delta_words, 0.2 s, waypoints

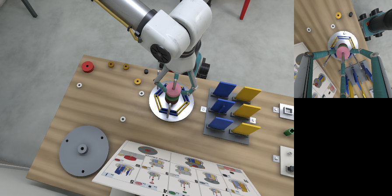R 78 604 315, 0 100 0, 94 0 33, 56, tips 0 -35 199, 30 18 200, -29 17 199. Camera 738, -3 91 41, 100 3 0

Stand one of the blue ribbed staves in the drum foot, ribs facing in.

R right 47 up 45 near 13 cw 1 open 6t500497500i502501500m497502500
